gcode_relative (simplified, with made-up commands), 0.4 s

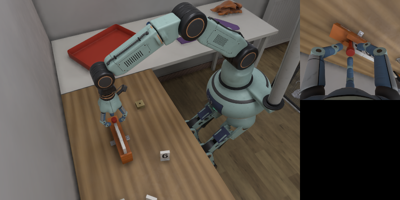R 588 19 127, 0 0 -100, 0 100 0, 42, tips 0 -29 146, 25 14 146, -25 15 146. Base. Camera 635 603 879, -23 -62 -75, -92 38 -3

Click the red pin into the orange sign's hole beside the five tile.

G91 G1 X0.2 Y0.0 Z44.1 A0.0 B0.0 C-0.5 S69.9
M100 (thumb) 0.0 -1.1 1.3
